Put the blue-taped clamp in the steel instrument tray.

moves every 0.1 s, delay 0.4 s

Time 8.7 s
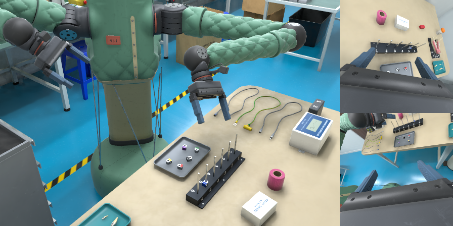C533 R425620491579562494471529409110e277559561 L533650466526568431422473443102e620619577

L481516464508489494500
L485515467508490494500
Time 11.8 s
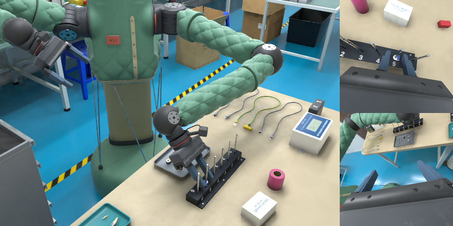C533 R424620491579561495471529409110e277560561 L525678427554574460440500420032e587626537

hold
L501499501
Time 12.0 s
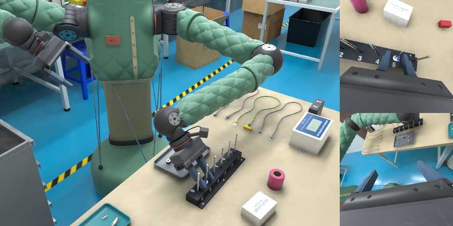C533 R424620491579561494471529409110e277560561 L526678427554574460440500420032e587626537

hold
hold
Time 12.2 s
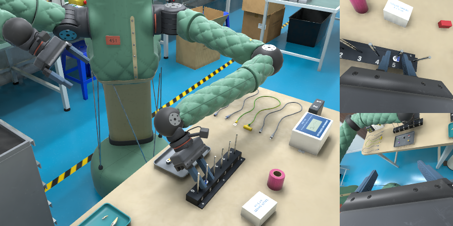C533 R425620491579561495471529409110e277560561 L526679427553574460440500420032e587626537

L501499501500500500492
hold
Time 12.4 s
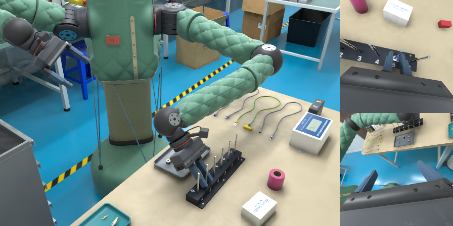C533 R424620491579561495471529409110e277560561 L525678427554574460440500420017e587626536

hold
L501491502
L502482502
L502473502
L502469502500500500500
L501468502
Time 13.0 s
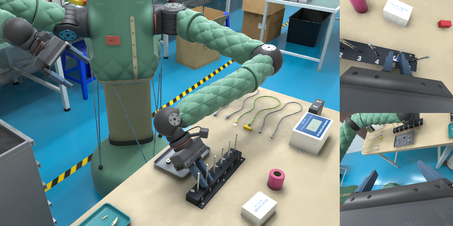C533 R424620491579561495471529409110e277560561 L525678427554574460440500420017e587626536

L501469502
L501467502
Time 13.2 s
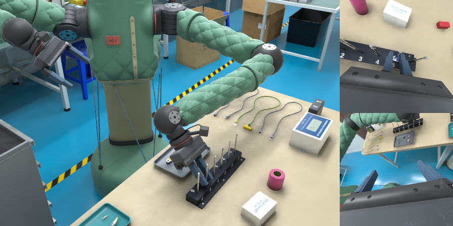C533 R425620491579561495471529409110e277560561 L525676427553574460440500420017e587625537

L501467502e496487497
L500469505e498486499
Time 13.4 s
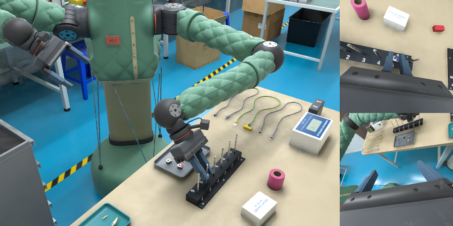C533 R424620491579561495471529409110e277560561 L525670427553575459439500420017e588622537

L497473510500501500500
L492481518500503500500
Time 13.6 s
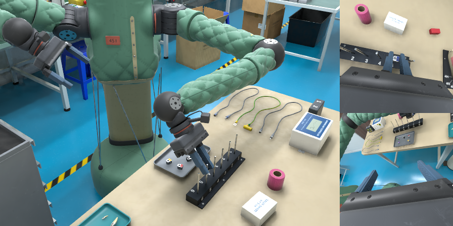C533 R424620491579561495471529409110e277560561 L525664427553575460440500420017e588620537

L487489527500505500500
L483497536500506500500
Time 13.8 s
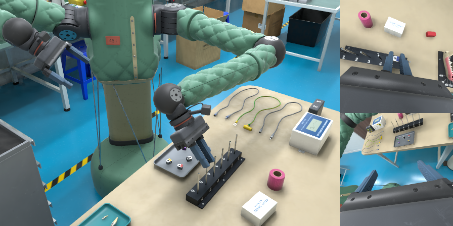C533 R425620491579561495471529409110e277560561 L526658427553575459439499420017e588617537

L481503541500507500500
L480508543500508500500
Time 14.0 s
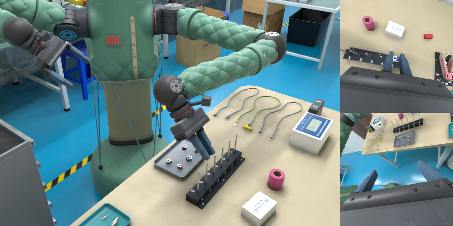C533 R425620491579561495471529409110e277560561 L525652429553575459439500421017e588614538

L479513544500508500500e509507508
L480521541501508500500e507511506
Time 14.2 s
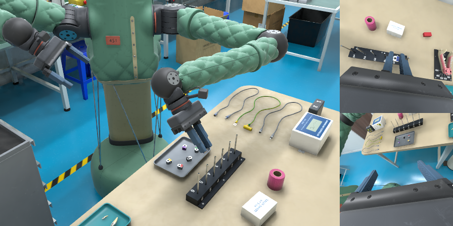C533 R424620491579561495471529409110e277560561 L522650433551574457436500423017e590613540

L482527536501508500500e506515505
L486534528501507501500e506518505
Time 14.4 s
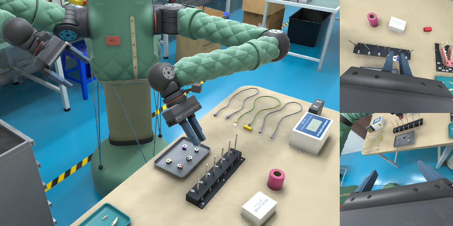C533 R424620491579561494471529409110e277560561 L518650441549574454433499426017e593613542

Re502505495 L490537521500506501500e503520503
L494535513500504500500e501520501
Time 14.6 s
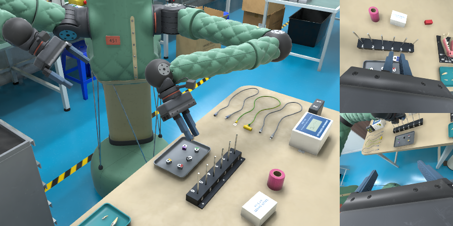C533 R424620491579561495471529409110e277560561 L514653450547574451428499430017e595615544

L497529507500503500500e498516499
L498521504
